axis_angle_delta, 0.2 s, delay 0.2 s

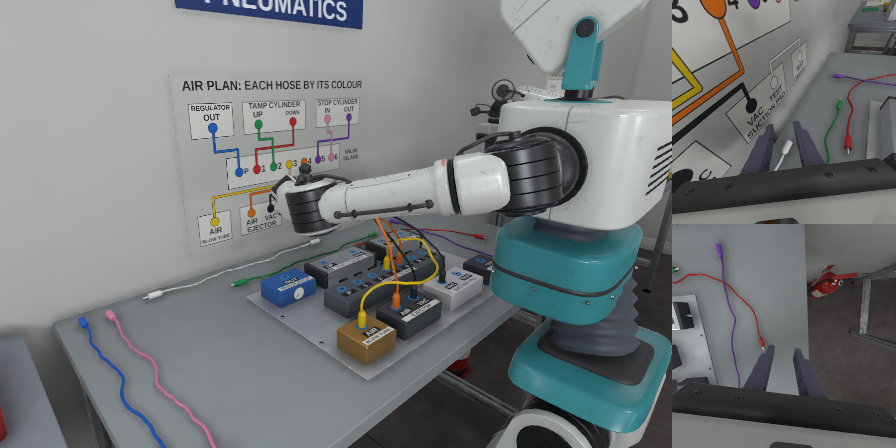R 401 -439 172, 0 0 -100, -25 -97 0, 36. L 697 33 67, 44 -71 -55, -85 -53 1, 36. Base. Camera -167 799 462, 67 -66 -33, -70 -71 1

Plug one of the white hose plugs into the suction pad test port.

right position: 0.0 0.0 0.0
left position: 0.3 0.2 -2.1; rotation: -0.84 -0.54 0.00 4.3
